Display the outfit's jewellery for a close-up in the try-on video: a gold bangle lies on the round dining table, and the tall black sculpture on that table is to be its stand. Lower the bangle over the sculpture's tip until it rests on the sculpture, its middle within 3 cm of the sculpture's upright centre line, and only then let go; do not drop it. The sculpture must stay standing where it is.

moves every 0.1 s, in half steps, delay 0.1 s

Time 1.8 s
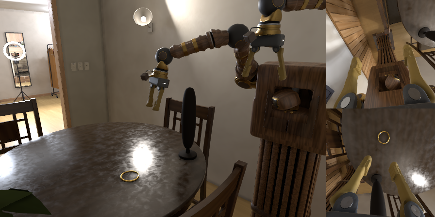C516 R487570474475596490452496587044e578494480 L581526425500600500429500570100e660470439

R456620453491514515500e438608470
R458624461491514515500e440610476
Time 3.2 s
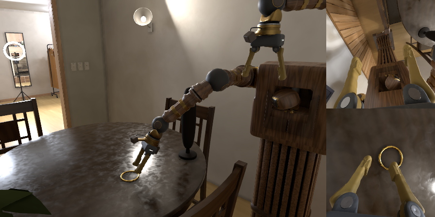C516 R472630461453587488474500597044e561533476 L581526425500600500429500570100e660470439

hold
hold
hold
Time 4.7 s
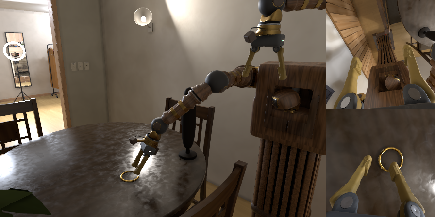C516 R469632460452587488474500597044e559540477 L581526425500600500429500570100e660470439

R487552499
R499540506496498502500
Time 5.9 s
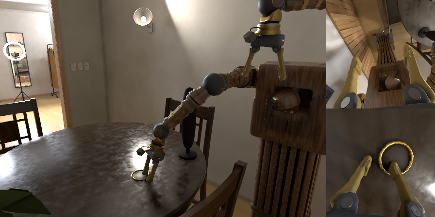C516 R488643466476596488454500589044e559535477 L581526425500600500429501570100e660470439

R609504528516462472500
R607504524517462475500
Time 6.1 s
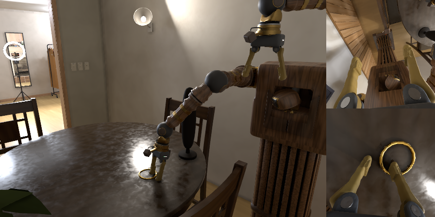C516 R497644468485598490445500584044e561533476 L581526425500600500429501570100e660470439

R603504522516460477500
R600504520517458480500
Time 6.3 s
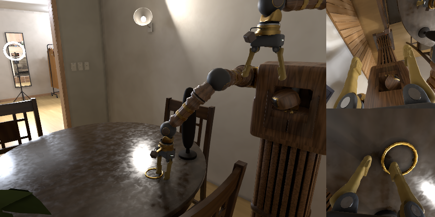C516 R504644469491599493437500577044e563531474 L581526425500600500429501570100e660470439

R603504519513456487500
R604504517508454491500
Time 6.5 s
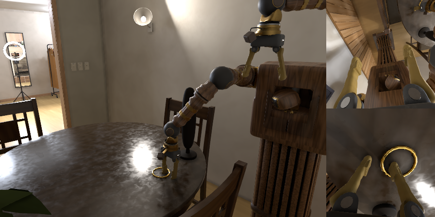C516 R512644470497600497428500570044e566529472 L581526425501600500429501570100e660470439

R606504514503452495500e516480493
R608504510502450497500e515478495
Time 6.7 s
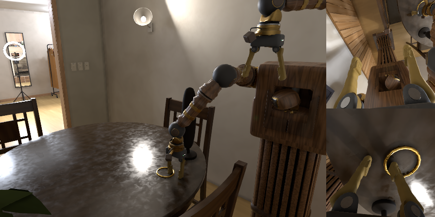C516 R519644471499600499420500560044e568525472 L581526425501600500429501570100e660470439

R609504504501450498500e511480497
R611504501501452498500e506480501
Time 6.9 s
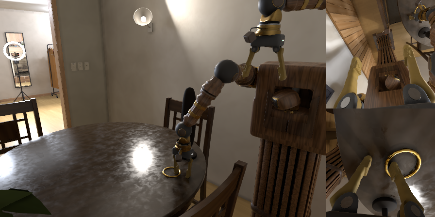C516 R527644471500600499413500548044e568521472 L581526425501600500429501570100e660470439

R613504497498456499500e503484502
R613504497498462499500e505494499
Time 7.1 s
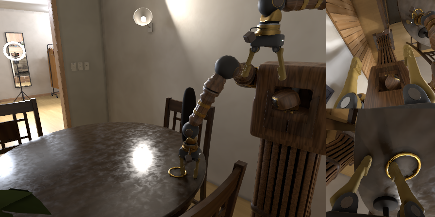C516 R535644470500600500407500536043e568517474 L581526425501600500429501570100e660470439

R602504500498472499500e512502491
R583506498499484497500e520512482
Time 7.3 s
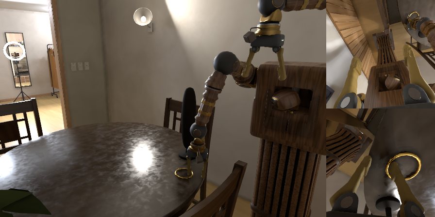C516 R544644470499600500403499526044e567514476 L581526425500600500429501570100e660470439

R561506499
R549506499
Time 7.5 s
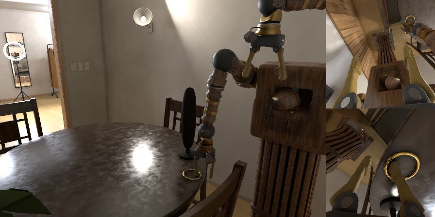C516 R550644469499600500402499521045e567513476 L581526425500600500429500570100e660470439

R540506503
R530506504
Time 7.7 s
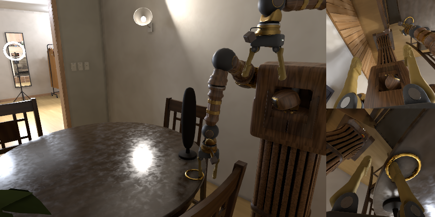C516 R553644468500600500402500521044e566513477 L581526425500600500429501570100e660470439

R517504507
hold
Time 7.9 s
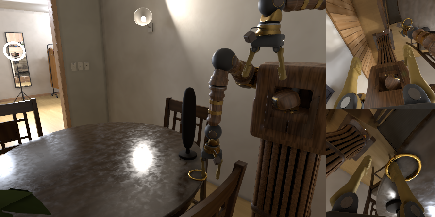C516 R556645468501600500402501521044e566513477 L581526425500600500429500570100e660470439

R506502510
hold
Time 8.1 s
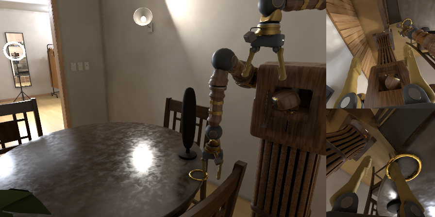C516 R556645468501600500402501521044e566513477 L581526425500600500429500570100e660470439

hold
R503502511501502503500
R502504513503502511500
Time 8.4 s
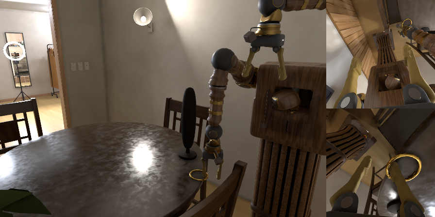C516 R556644468501600500402501521044e566513477 L581526425500600500429500570100e660470439

R500506516505500519500
R499508521508500530500
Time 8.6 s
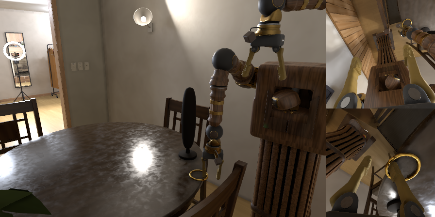C516 R556644468497600501402497521044e566513477 L581526425500600500429500570100e660470439

R496508519509500540500e522532471
R494506518510500546500e531534463
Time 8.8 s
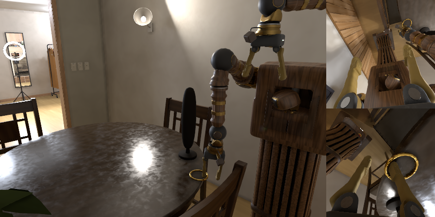C516 R555645468487599503403487521044e565514478 L581526425500600500429500570100e660470439

R495504513511500548500e548538450
R496502511511500548500e552542447
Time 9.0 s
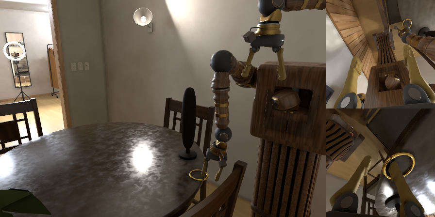C516 R554645468474596505406474520044e567516475 L581526425500600500429501570100e660470439

R496500507510500550500e546548453
R497500505508500549500e537554461
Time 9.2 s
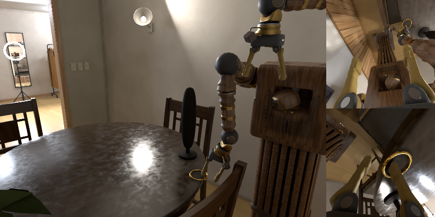C516 R553646468461592508410461519044e571519471 L581526425500600500429500570100e660470439

R497500505509500547500e528562468
R497500505509500547500e524566472
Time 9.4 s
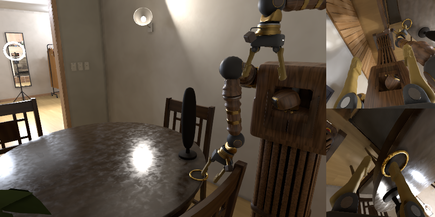C516 R553646468450586510416449518044e574523468 L581526425500600500429501570100e660470439

R497500505511500548497e521574476
R497500505511500548500e516582481
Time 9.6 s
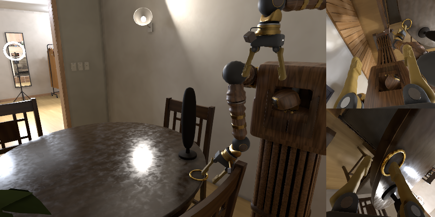C516 R552646468439578512424437516041e576528466 L581526425500600500429501570100e660470439

R498498503511500548495e510582487
R497496505509500547500e510584492 Le464528479
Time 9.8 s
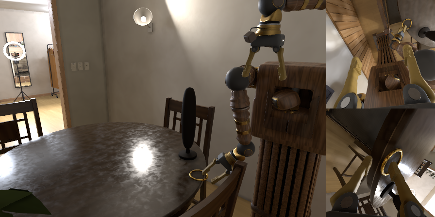C516 R552646468429569515433427514036e578534464 L581526425500600500429501570100e660470439

R497496505509500547496e510588494
R497494505508500549500e507588500
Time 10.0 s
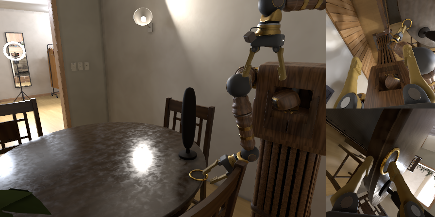C516 R551646468421559516443419512032e579540463 L581526425500600500429500570100e660470439

R497494505510500550496e510594503
R498494503509500547500e503594511
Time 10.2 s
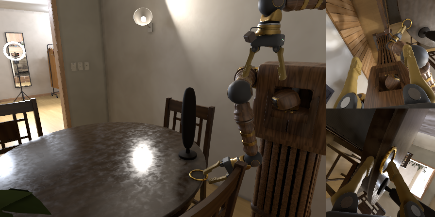C516 R551645468413547518454412510028e580547463 L581526425500600500429500570100e660470439

R498494503510500546497e506590513
R500494504507500539500e502578515
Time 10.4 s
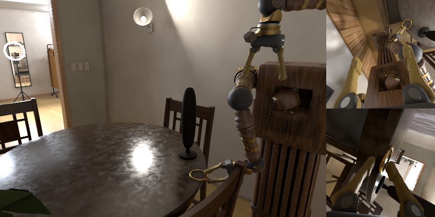C516 R550645468408535519466406507025e581553464 L581526425500600500429500570100e660470439

R500494504507500532500
R502496504504500521500
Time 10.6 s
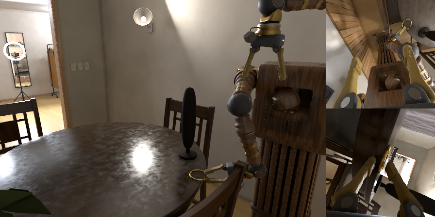C516 R550645469405525520476403505025e582559465 L581526425500600500429501570100e660470439

hold
hold
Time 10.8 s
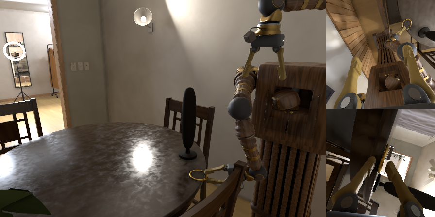C516 R550645469404521520480402504025e583561465 L581526425500600500429500570100e660470439

hold
hold
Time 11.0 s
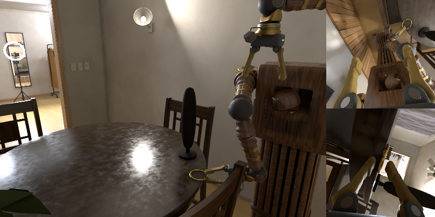C516 R550645469404520520480402504025e583561465 L581526425500600500429500570100e660470439

R501498503500500500474
hold
hold
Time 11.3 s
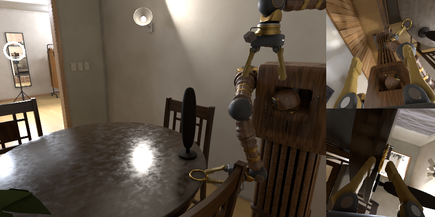C516 R550645469404520520480402504015e583561465 L581526425500600500429500570100e660470439

hold
hold
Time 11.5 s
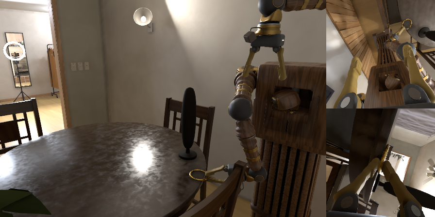C516 R550645469404520520480402504006e583561465 L581526425500600500429500570100e660470439

hold
hold
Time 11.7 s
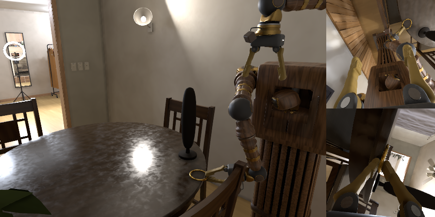C516 R550645469404520520480402504006e583561465 L581526425500600500429500570100e660470439

hold
R502478504500504500500e476492509
R504456505500506500500e471472506
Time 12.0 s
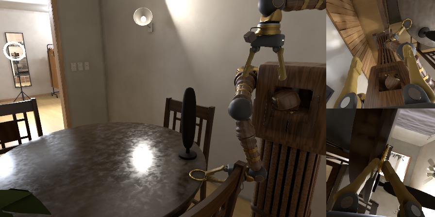C516 R550645469404520520480402504006e582561465 L581526425500600500429500570100e660470439

R504426509500510500500e463442504
R503402514499514502500
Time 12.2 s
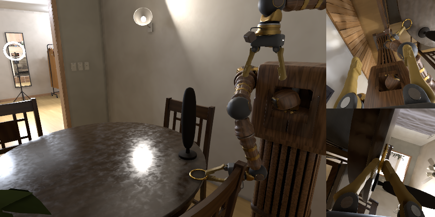C516 R550641469405521522480402504006e579557465 L581526425500600500429500570100e660470439

R504382521501518503500
R504368528501520503500
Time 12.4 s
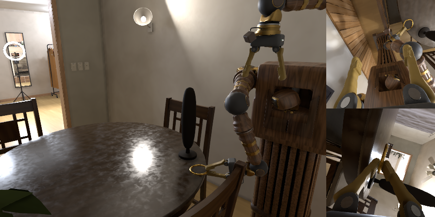C516 R550633470405521525480402505006e577549465 L581526425500600500429500570100e660470439

R503360534501520503500
R504356537501522503500
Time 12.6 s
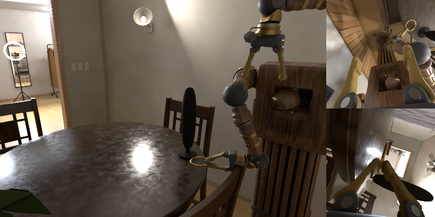C516 R550622472407520530481402506006e574539466 L581526425500600500429500570100e660470439

R503354539502522504500e486372524
R504354540502522504500e503366527
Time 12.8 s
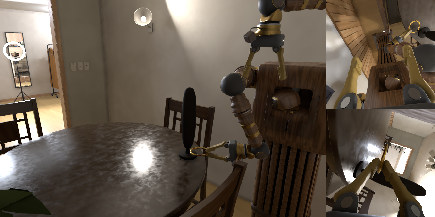C516 R550611474409520535481402507006e573528468 L581526425500600500429500570100e660470439

R504354540502522504500e517362531
R507354539502522504500e519364542
